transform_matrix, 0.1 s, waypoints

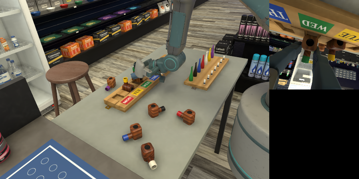R 645 152 71, 82 27 -51, -30 95 2, 37. Base. Camera -75 642 559, 69 -47 -55, -60 -80 -8
matrix: -0.495 -0.300 0.815 0.645 -0.135 0.954 0.268 0.152 -0.858 0.022 -0.513 0.071; gripper: 0.037
base: 0.000 0.000 0.000

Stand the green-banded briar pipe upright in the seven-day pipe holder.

matrix: -0.486 -0.291 0.824 0.644 -0.137 0.957 0.257 0.152 -0.863 0.012 -0.505 0.063; gripper: 0.027
base: 0.001 0.000 0.000
